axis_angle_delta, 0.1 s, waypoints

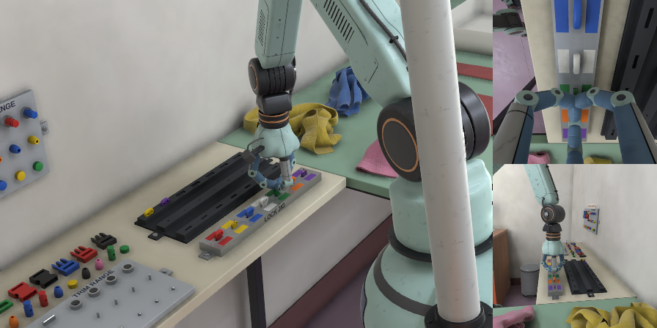R 324 -309 33, 1 -1 -100, 69 -72 1, 0, tips 0 -6 131, 5 3 131, -5 3 131. Base. Camera -176 1067 855, 34 -82 -46, -94 -34 -7

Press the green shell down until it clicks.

position: 0.0 0.0 -0.7; rotation: -0.35 0.78 0.52 0.7; gripper: 1.9; thumb: 0.0 1.9 -1.6; index: -2.3 -1.4 -2.4; middle: 2.4 -1.4 -2.5
base: -0.1 0.0 0.0
